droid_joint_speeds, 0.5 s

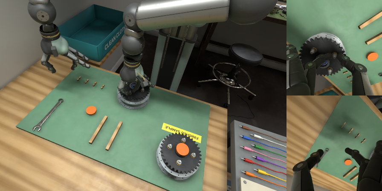R joints 115 64 -127 110 -74 6 3, 466 -390 145, -1 0 -100, -64 77 0, 58, tips 0 -39 145, 23 103 129, 0 37 146, -23 101 131. L joints 98 -6 -111 93 -68 7 -30, 427 -95 100, 0 1 -100, 78 -63 -1, 11, tips 0 16 144, 23 -100 132, 0 -13 146, -23 -101 130. Torso joints 761. Base. Camera 869 65 626, -64 -15 -76, -34 94 10

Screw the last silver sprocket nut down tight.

[0.00, 0.00, 0.00, 0.00, 0.00, 0.00, 0.00, 0.54, 0.000, 0.000, 0.000, 0.000, 0.000, 0.000, 0.000, 0.000, 0.000, 0.000, 0.000, 0.000, 0.26, -0.10, -0.29, 0.07, 0.38, 0.19, -2.03, 1.00, 0.000, -0.012, -0.004, 0.000, 0.027, 0.020, 0.000, 0.015, -0.007, 0.000, 0.021, 0.015, 0.000, 0.000, 0.000, 0.000]
